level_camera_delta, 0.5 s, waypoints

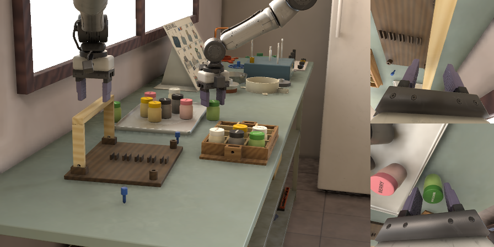R 100 477 2008, 0 100 1, 87 0 50, 50. L -229 360 1559, 0 100 0, -98 0 18, 55. Base. Camera 539, 0 27 96, 100 -2 0

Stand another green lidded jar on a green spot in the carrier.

R500495500500500500480 L500500500 B500500500
